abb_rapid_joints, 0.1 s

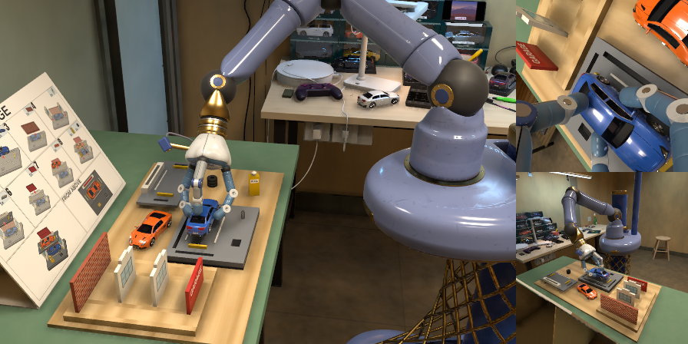R joints 58 60 58 104 -11 33 100, 561 24 71, 22 63 -75, -27 -70 -66, 40, tips 0 -23 145, 26 12 146, -29 14 146. Torso joints 539. Base. Camera 610 977 684, -14 -86 -49, -99 16 0
MoveAbsJ [57.7,60.4,58.0,103.8,-10.9,33.5,100.5], vmax, fine, tool0;
g_MoveTo 39.8;
Set_thumb [0.0,-23.0,144.6];
Set_index [26.2,12.0,146.1];
Set_middle [-28.8,13.7,145.9];
Set_torso [539.1];
Set_base [0.0,0.0,0.0];

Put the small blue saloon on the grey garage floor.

MoveAbsJ [57.4,61.3,57.7,102.9,-11.2,34.2,99.6], vmax, fine, tool0;
g_MoveTo 24.8;
Set_thumb [0.0,-23.5,144.6];
Set_index [18.1,10.4,144.0];
Set_middle [-21.4,12.5,143.7];
Set_base [0.0,-0.1,0.0];
